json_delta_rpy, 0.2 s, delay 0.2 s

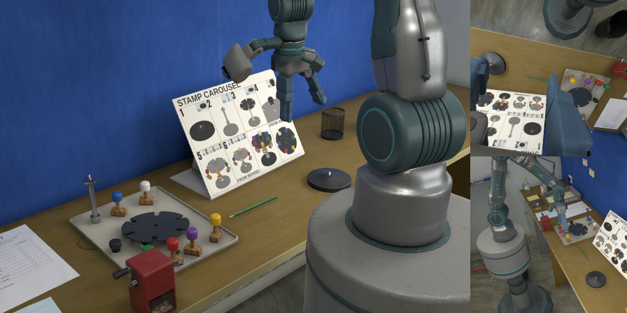R 423 -88 318, 0 0 -100, 0 100 0, 90. Base. Camera -432 661 755, 74 -52 -43, -58 -81 -1

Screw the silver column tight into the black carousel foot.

{"base": {"forward": 9.5, "left": 7.8, "turn_left": -0.1}}
